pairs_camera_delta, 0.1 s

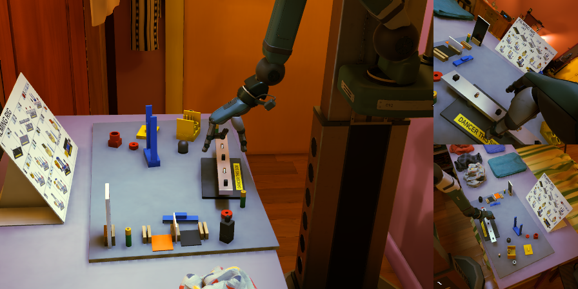R 18 8 1659, -3 92 38, -100 -1 -7, 61, tips 15 -6 124, 15 97 126, 6 43 75. Base. Camera 885, 4 -89 -46

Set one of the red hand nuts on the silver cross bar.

position x=+2 y=+12 z=-29 rotation rx=+1.0 ry=-4.6 rz=-2.0 grip=-15 thumb thumb_x=+0 thumb_y=+13 thumb_z=+0 index index_x=+0 index_y=-7 index_z=-1 middle middle_x=+0 middle_y=+0 middle_z=+0 | base forward=+0 left=+0 turn_left=+0.0
